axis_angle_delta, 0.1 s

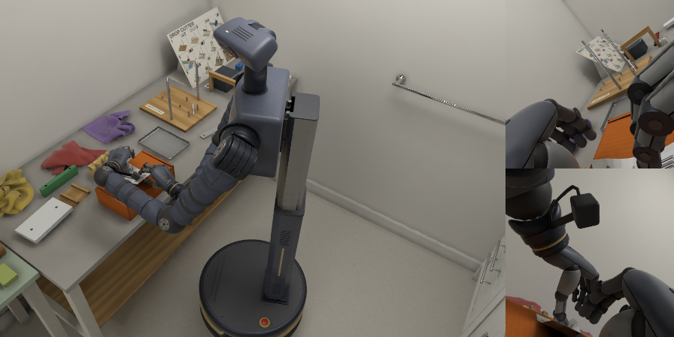R 453 14 117, 79 -36 -49, 39 -33 86, 19, tips 14 30 124, 23 64 125, 6 64 125, -10 41 66, -21 39 60. L 535 -51 111, 3 -51 -86, -4 86 -51, 40, tips 15 -21 124, 21 -76 125, 4 -76 125, -13 -77 122, -27 -79 109. Base. Camera -75 1093 1312, 7 -71 -70, -99 -15 4

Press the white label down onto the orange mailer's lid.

right position: -0.1 0.2 -0.1; rotation: -0.18 0.98 -0.01 0.2; gripper: 1.9; thumb: 0.1 0.0 0.0; index: 0.0 -0.1 0.0; middle: 0.0 0.0 0.0; ring: 0.0 0.0 0.0; little: 0.0 0.0 0.0
left position: 0.0 0.5 -1.4; rotation: 0.64 0.77 0.03 0.7; gripper: 7.1; thumb: -0.1 3.1 -0.1; index: 0.0 0.0 0.0; ring: 0.0 0.0 0.0; little: 0.0 0.0 0.0
base: 0.0 0.0 0.0
